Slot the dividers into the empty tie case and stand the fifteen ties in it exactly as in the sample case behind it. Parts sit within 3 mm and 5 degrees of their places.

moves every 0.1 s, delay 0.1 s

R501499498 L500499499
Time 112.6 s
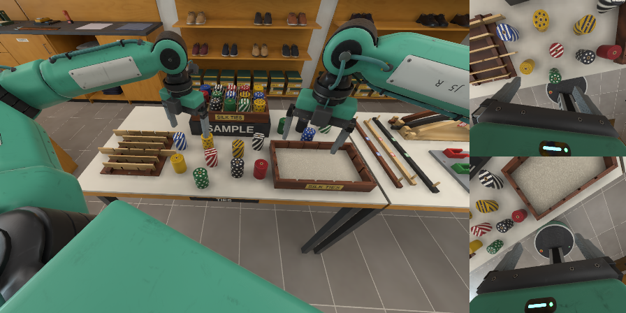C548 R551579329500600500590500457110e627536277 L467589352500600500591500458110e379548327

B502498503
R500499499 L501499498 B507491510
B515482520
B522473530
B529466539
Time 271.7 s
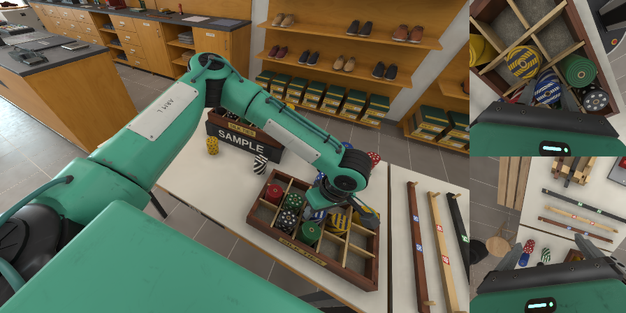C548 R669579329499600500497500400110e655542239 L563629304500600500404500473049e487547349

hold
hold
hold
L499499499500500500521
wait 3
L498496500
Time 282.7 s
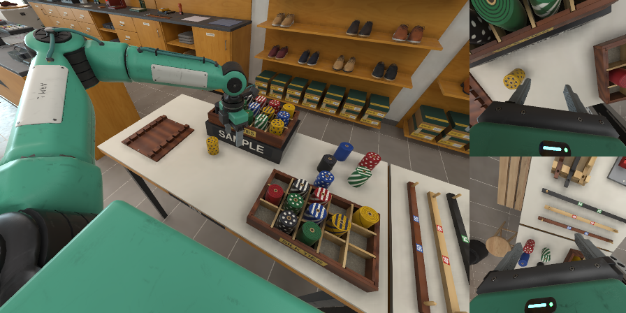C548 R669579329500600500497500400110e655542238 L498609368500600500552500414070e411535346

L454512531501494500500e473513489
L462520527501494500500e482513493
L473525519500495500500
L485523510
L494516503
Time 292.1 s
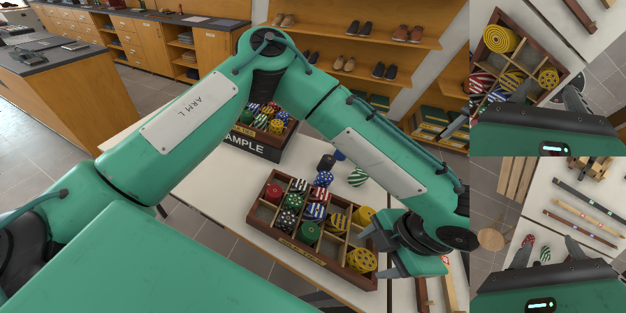C548 R660588338500600500514500401070e652545245 L583613274500600500502500400070e514531328

R462520537500477500500 L481441511500490500500e473469508
R460513538501477500500 L473445516500489500500e465471512
R464522534501477500500 L463453522500490500500e457475517
R473536526501477500500 L456463527500490500500e450480520
R484545515500479500500 L452476531500490501500e446487522
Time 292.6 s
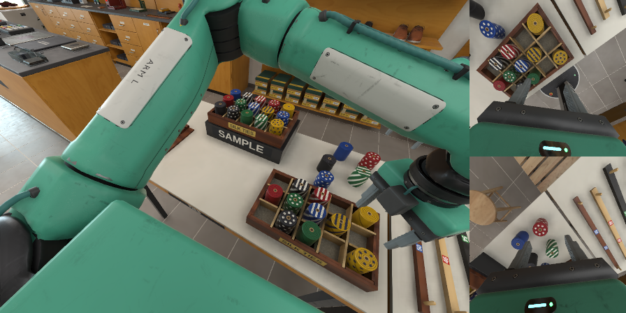C548 R641601357500600500554500416070e643550263 L570585282501600500521500402070e497514332

R492545507500482500500 L448486534500489501500e441494523
R496535502501489500500 L446493535500489501500e438499522
R497522500501496500500 L445498535500490501500e436503519
R498510499 L445500535500490500500e434506515
L444500536500489500500e432508511
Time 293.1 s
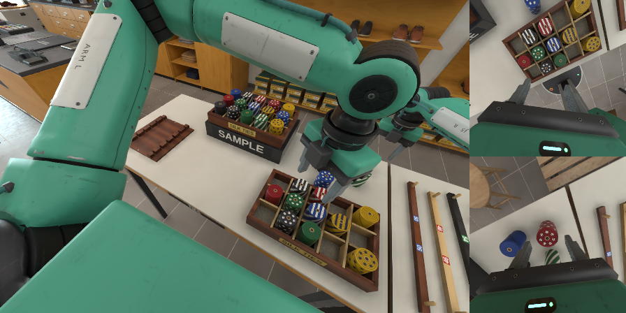C548 R638620360499600500572500430070e640560267 L542579300500600500539500408070e464510343

L444500536500489501500e432511507
L445500535500490501500e432514502
L446500535500490501500e432516497
L445500536500489501500
L445501536501489501500
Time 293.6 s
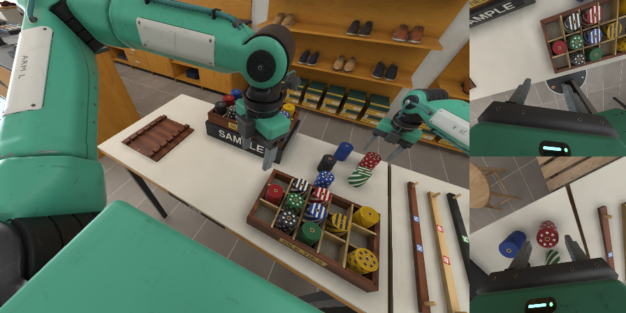C548 R638621360500600500571500430070e640560267 L513579319500600499557499418070e427515344

L445501536501490500500
L446502535500490500500e441525480
L446504535500490501500e447525477
R500499499500499500500 L450507533501490501500e455526478
L454511531501491501500e462526479
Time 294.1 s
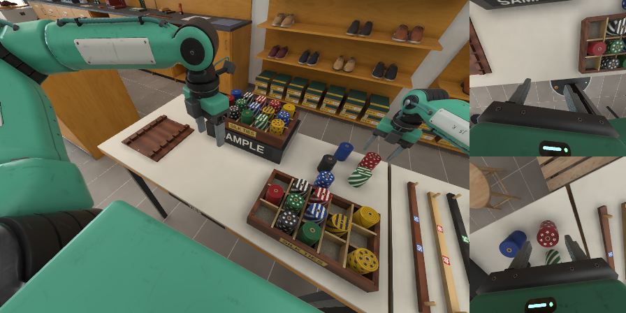C548 R638620360500600500572500430070e641560267 L484581337501600500571499430070e393529334

L466514522500494501500
L481515513
L493510506501499501500
hold
hold
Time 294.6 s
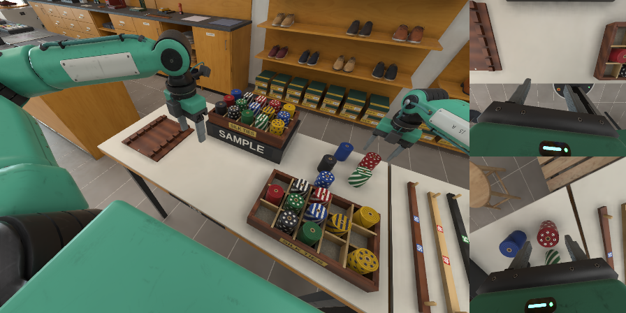C548 R638621360500600500572500431070e641560267 L471587346500600500577500436070e381539326

L500499498
hold
hold
L501499499
L502499498
hold
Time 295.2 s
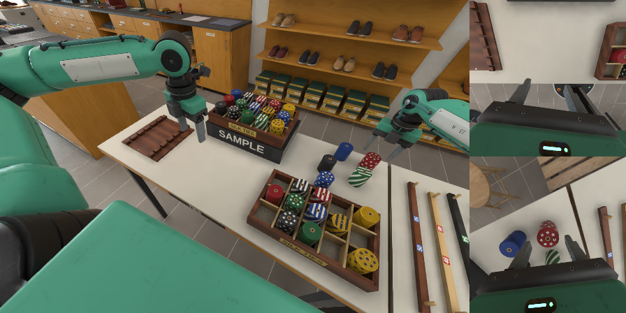C548 R638621360500600500572500431070e640560267 L471587346500600500577500436070e381539326

hold
hold
R500506499
R500514499
R500519499500500499500
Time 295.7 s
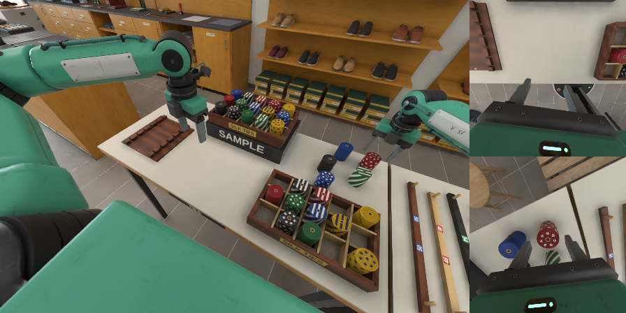C548 R638622360500600500572500431070e640561267 L471587346500600500577500436070e381539327

R501518498
R500514498
R500510498
R500505499
R500501499
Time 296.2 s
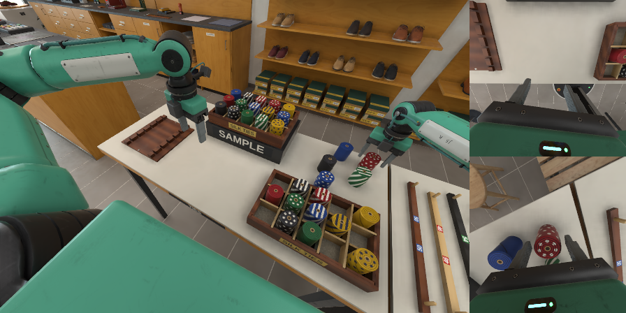C548 R638631360501600500572500431070e640565267 L471587346500600500577500436070e381539327

hold
hold
R500499499500500500470
hold
hold
hold
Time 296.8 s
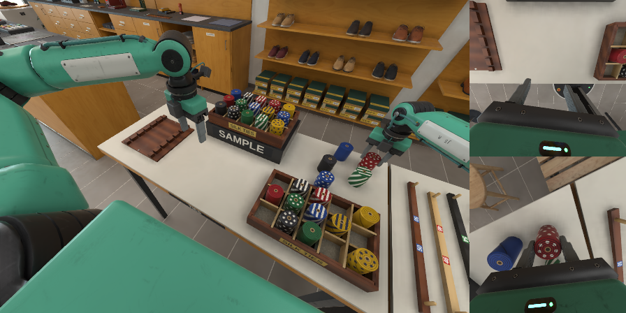C548 R638631360501600500572500431049e640565268 L471587346500600500577500436070e381539327

R500497498
R500489498500501500500
R500477498500504500500
R498463496500514500500
R495454494500525500500
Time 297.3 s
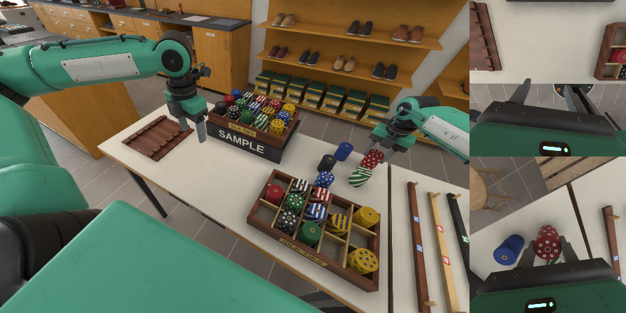C548 R638624360501600500568499427048e640563267 L471587345500600500577500436070e381539326

R489452489500532500500
R484457483500534500500
R478466476500535500500
R472476470500535501500
R468486466500535501500e512490480
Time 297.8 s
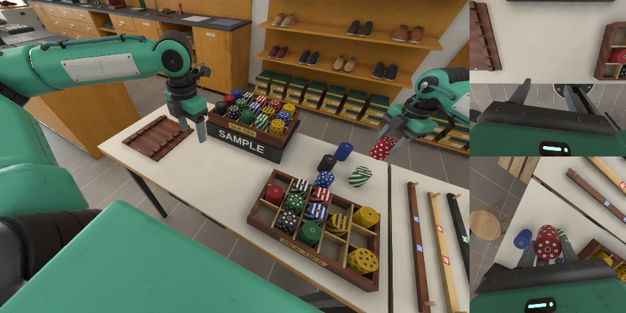C548 R630603352501600500515500401048e645552261 L471587346500600500577500436070e381539327

R466494465500535501500e510493483
R465499464499535501500
R465500464499535500500
R465499464499535500500
R464500464500535501500
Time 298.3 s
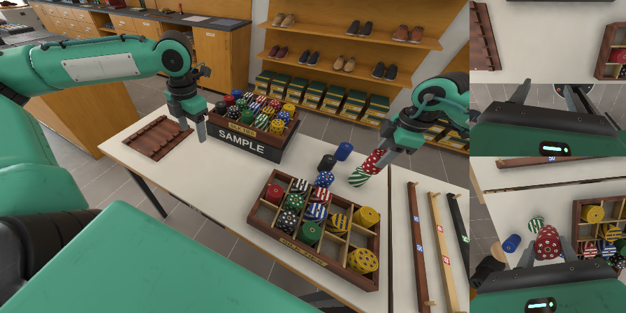C548 R612600333501600500452500412048e651549250 L471587346500600500577500436070e381539327

R464501464500536501500
R464501464499535500500
R466503466499534500500
R468507468500531501500e501499497
R476511476500520501500e501499498
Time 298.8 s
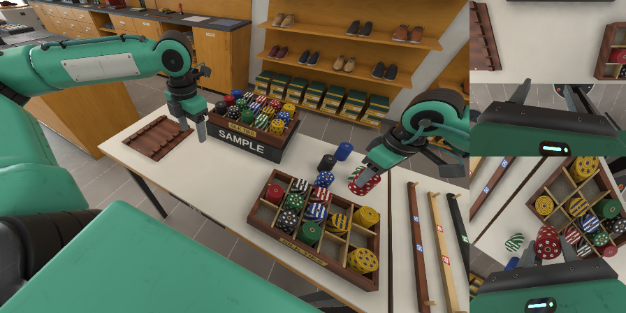C548 R593602315500600500409500459048e654548245 L471587346500600500577500436070e381539327

R486512485500509500500e500503501
R494507493
hold
hold
hold
R500509499
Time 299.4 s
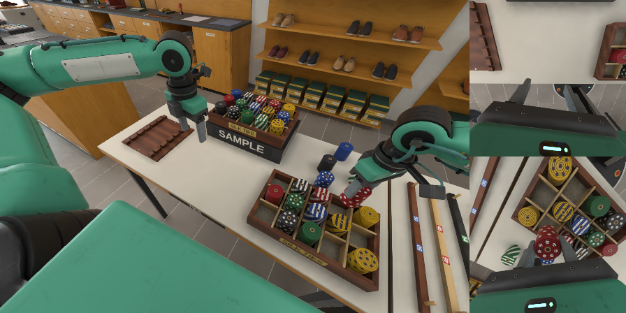C548 R588606309500600500404500471048e654549245 L471587346500600500577500436070e381539327

R500521500
R500532500
R500538500
R500535499
R500527498
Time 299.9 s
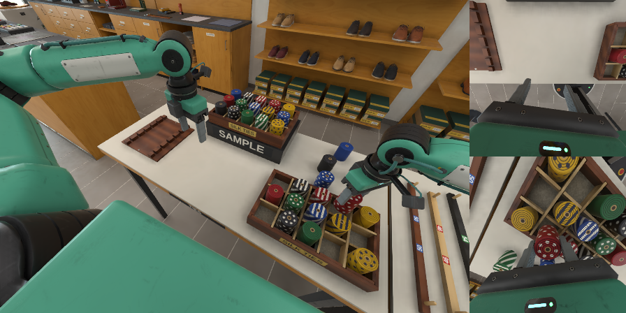C548 R588619310500600500404500471048e654555246 L471587346500600500577500436070e381539327

R500518498
R500512499
R500506499e499501502
Re499497502
hold
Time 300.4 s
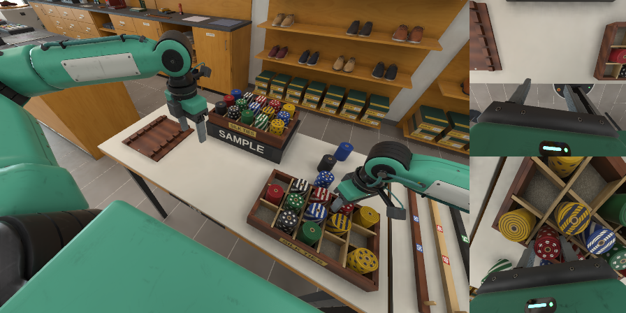C548 R588628310500600500404500471048e654560246 L471587346500600500577500436070e381539327

hold
R500499499
hold
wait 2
R500500499500500500521
hold
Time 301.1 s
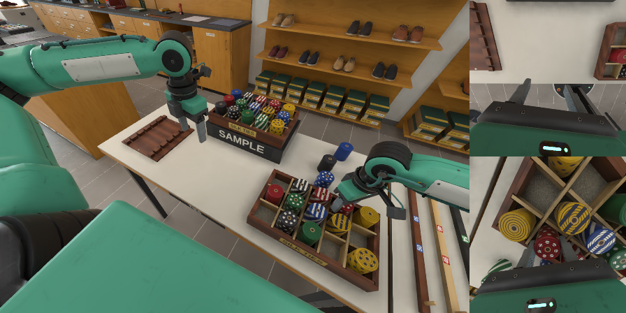C548 R588628310500600500404500471048e654559246 L471587346500600500577500436070e381539327

hold
R500499499
R500498499
R500492499
R500484499
R500474499
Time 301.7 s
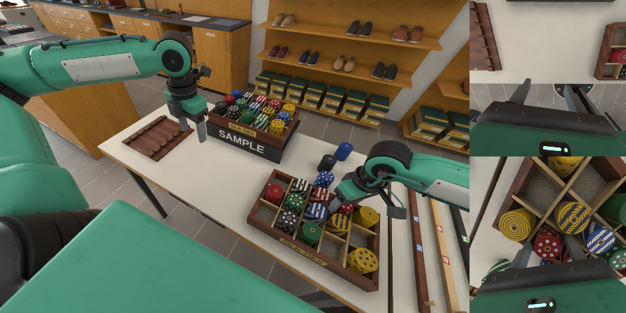C548 R588627310500600500404500471069e654559246 L471587346500600500577500436070e381539327

R502465501
R514467512500499500500
R528475527500498500500
R538486536500498501500
R541494540500497500500e496498509
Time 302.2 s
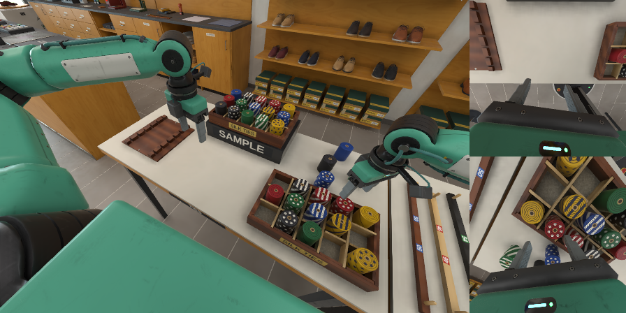C548 R594612316500600500405500470069e654553246 L471587346500600500577500436070e381539327

R542500540500497500500e494500513
R541502540501497500500e492500516
R536510535501497499500e492505516
R530517529501498499500
R519521518
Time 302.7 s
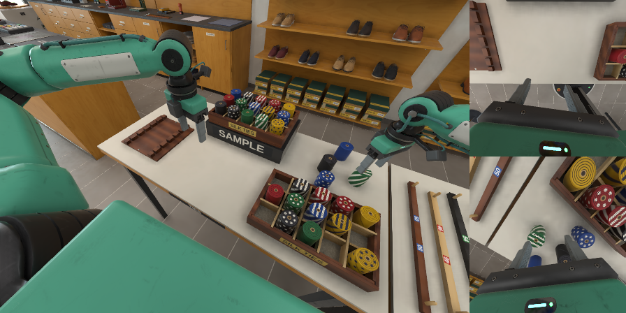C548 R615612337499600500406499465069e651553251 L471587346500600500577500436070e381538327

R509520507
R502512501501499499500
R500505499
hold
hold
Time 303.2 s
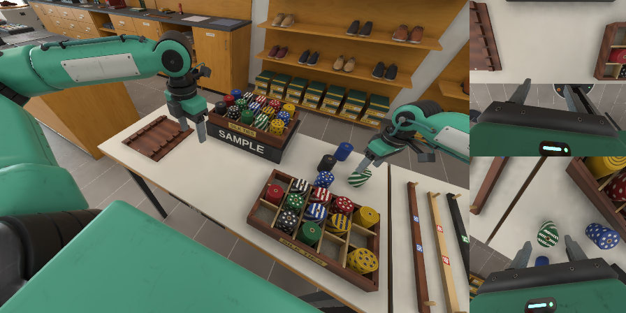C548 R620620342500600500407500463069e649557254 L471587346500600500577500436070e381539327

R500507499
R500515499
R500519498
R500518499
R500515499
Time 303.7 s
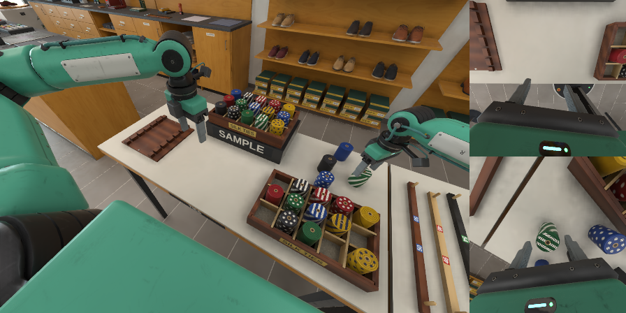C548 R620626342500600500407500463069e649559255 L471587346500600500577500436070e381539327

R499510499
R500505498
R500501498
hold
hold
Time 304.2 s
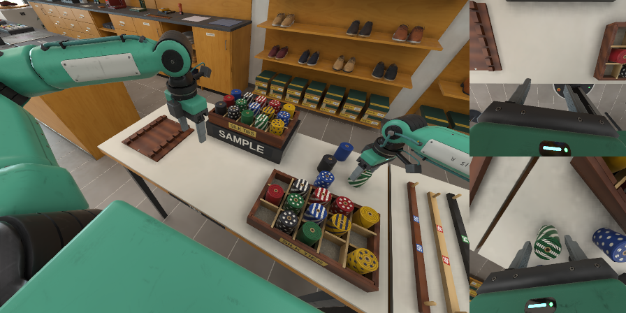C548 R620631342500600500407500463069e649562255 L471587346500600500577500436070e381539327

R500499499500500500471
hold
hold
hold
R500498499
R500489499500501500500
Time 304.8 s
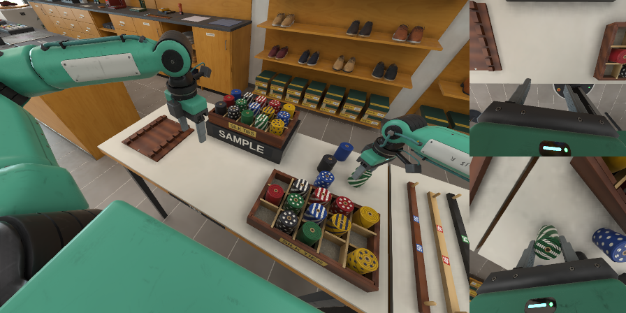C548 R620631342500600500407500463049e649562255 L471587346500600500577500436070e381539327

R499477498500503500500
R497461495500512500500
R493449490500523500500
R486446481500529500500
R478452471500532500500e505475487
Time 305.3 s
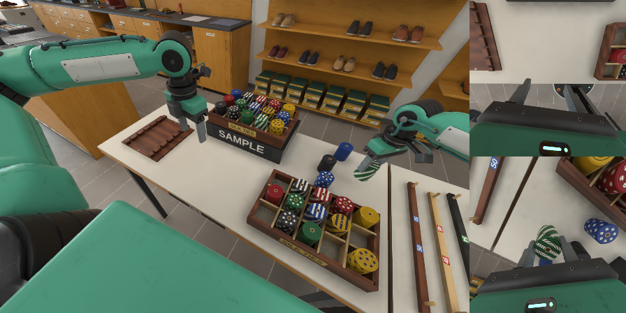C548 R618616340500600500402500481049e650555253 L471587346500600500577500436070e381539327

R470467462499533500500
R464482455499534501500
R461492451499534501500
R461497450500534500500
R460500450499533500500e505494487
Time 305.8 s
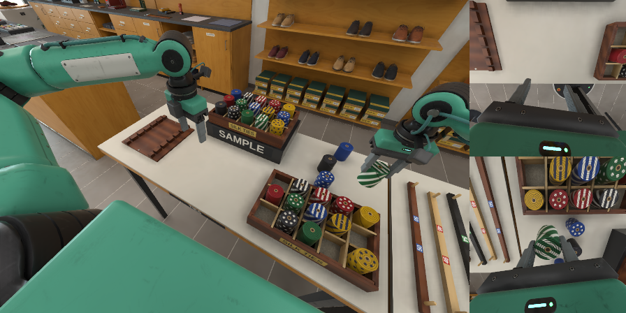C548 R602601320500600501409500541049e654547243 L471587346500600500577500436070e381539327

R460501450499533501500e502494492
R460501450499534501500e502495494
R461501451500533501500e500495498
R463505453499530501500e497493503
R467508459499526501500e496497508
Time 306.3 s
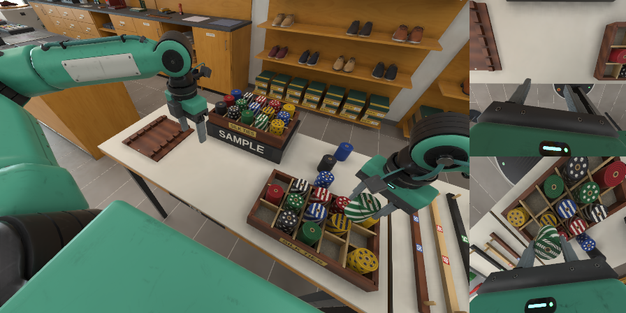C548 R582601294500600501450499587049e656544238 L471587346500600500577500436070e381539327

R476511471499516500500e497501510
R487512483500507500500
R495509493
R498503497
hold
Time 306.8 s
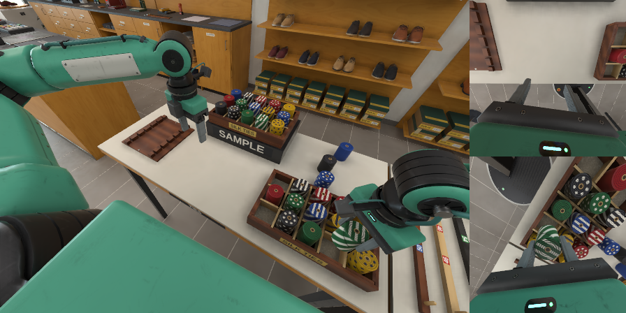C548 R571606281500600501474499597049e655543241 L471587346500600500577500436070e381539327

hold
R500509499
R500520499499500500500
R500531499
R500537499
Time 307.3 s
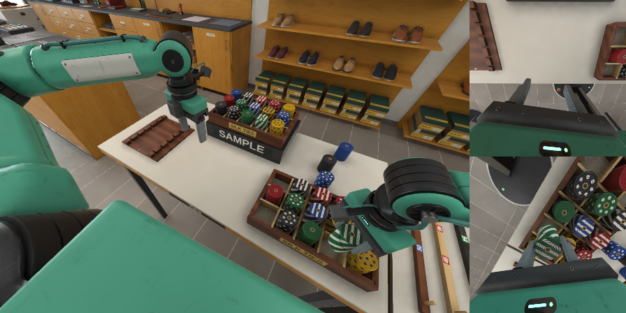C548 R571611281500600500474500597049e655546243 L471587346500600500577500436070e381539327

R500534499
R500526499
R500518498e501507501
R500512498e500504501
R500505499
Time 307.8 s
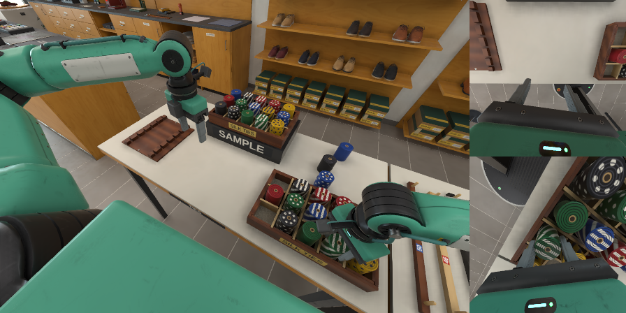C548 R571627281500600500474500597049e654556245 L471587346500600500577500436070e381539327

hold
hold
R500500499500500500521
hold
hold
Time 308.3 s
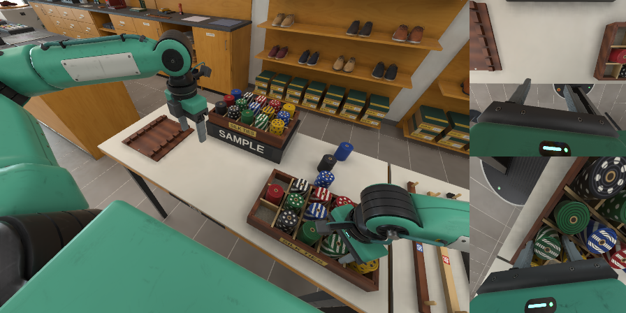C548 R571628281500600500474500597059e654556245 L471587346500600500577500436070e381538327

hold
R500494499
R500486499
R501476499
R501467500
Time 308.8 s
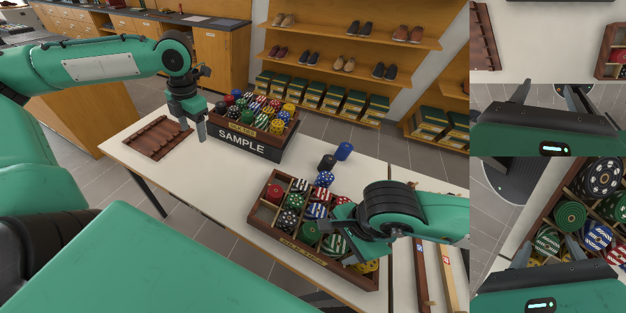C548 R571624281500600500474500597070e654555245 L471587346500600500577500436070e381538327

R503466511
R508472530500499500500e495483506
R512481547500498500500e494489512
R514491554500497500500e492496517
R514498555500497500500e490500521
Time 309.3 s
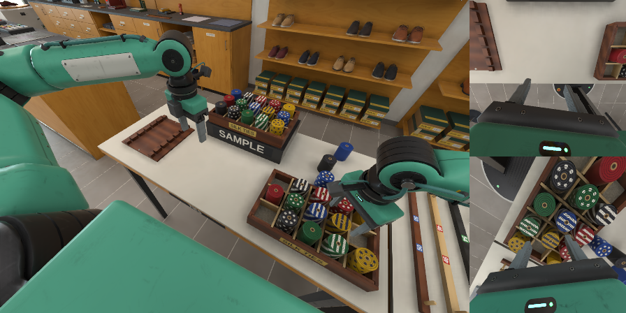C548 R575610296500600500472500596070e653546246 L471587346500600500577500436070e381538327

R514499555501497500500
R514500555501497500500
R515503555501497500500
R514509551501498500500
R511518542501498500500
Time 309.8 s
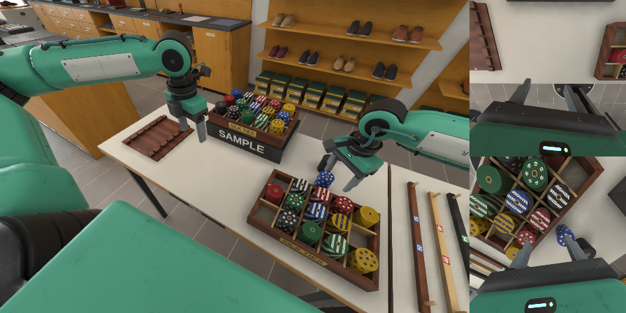C548 R582611326500600499467501594070e646548258 L471587346500600500577500436070e381538327

R507523528
R504522513
R502515503
R501506500
R500501499
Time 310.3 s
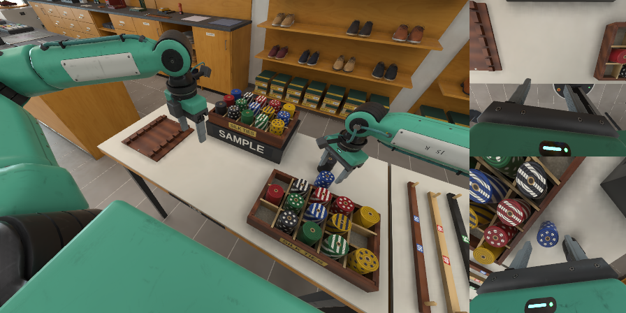C548 R585620337500600500466500594070e642553265 L471587346500600500577500436070e381538327

hold
hold
R500507498
R500515498
R500519498501499499500
R501518499e498507503
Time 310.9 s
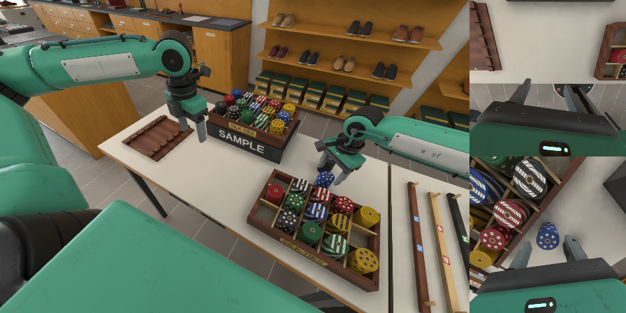C548 R585623337500600500466500594070e642555265 L471587346500600500577500436070e381539327

R500515498500500500500e498506503
R500511498e499505501
hold
R501500499
hold
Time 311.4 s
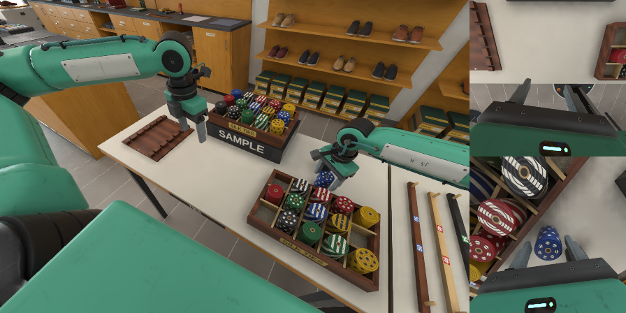C548 R585631337500600500465500594070e642558266 L471587346500600500577500436070e381539327

hold
R500500499500500500470
hold
hold
hold
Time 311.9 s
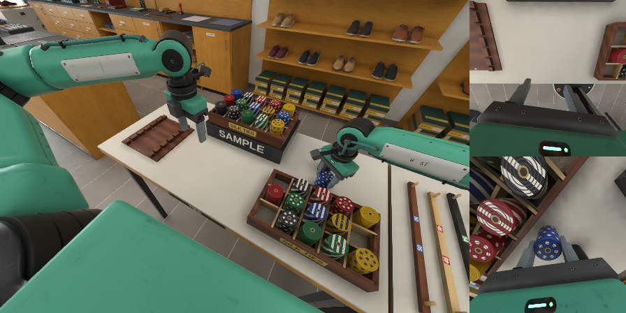C548 R585631337500600500465500594049e642558266 L471587346500600500577500436070e381539327

R500497499
R500489499
R501478498501497500500
R501465496501487500500
R501455492500476500500
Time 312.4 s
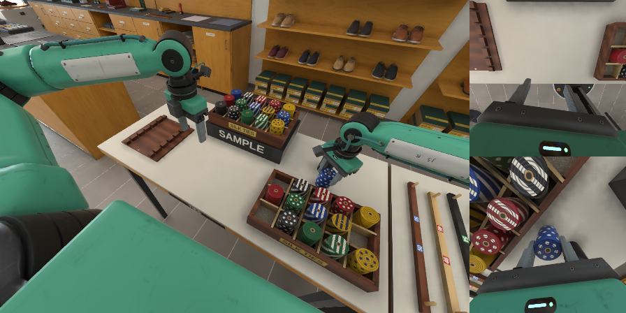C548 R585627337501600501463500593049e642556265 L471587346500600500577500436070e381538327

R502451486500470500500
R504456479500467500500
R507468468499467500500
R508480458499467500500
R509490452500466500500e519495464
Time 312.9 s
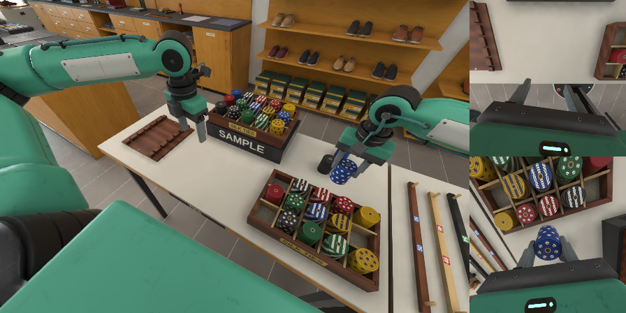C548 R587604325500600501417500556049e647546257 L471587346500600500577500436070e381539327

R509496450500466500500
R508499449499466500500
R508501450499467500500
R508503451500469500500
R508504454500472500500
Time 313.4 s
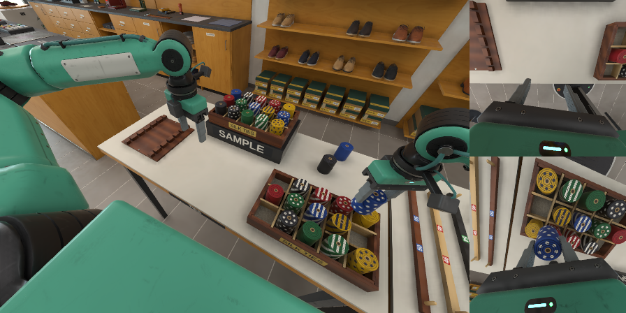C548 R591603300500600501400500497049e657546237 L471587346500600500577500436070e381539327

R506507466499482500500
R503509480499492500500
R501507491
hold
hold
